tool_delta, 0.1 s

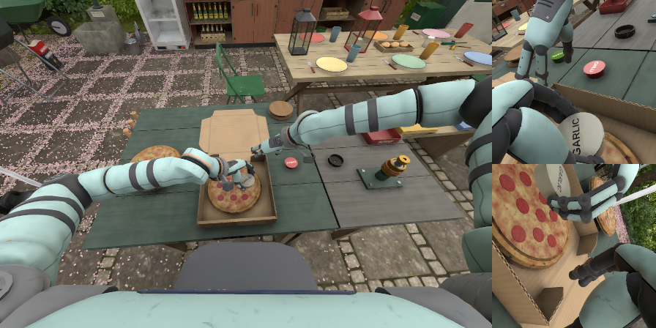R 74 477 363, -3 94 34, -100 0 -8, 66, tips 12 0 104, 17 78 107, 3 79 105. L 3 478 253, 38 90 -21, -48 0 -87, 41, tips 14 -13 104, 18 -66 105, 3 -66 105. Base. Camera 568, 0 83 56, 100 0 0

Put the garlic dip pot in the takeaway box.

R491532501498500500501t500501500i501504498m500500500 L542519522495501510485t501489499i500507499m500504499 B500500500
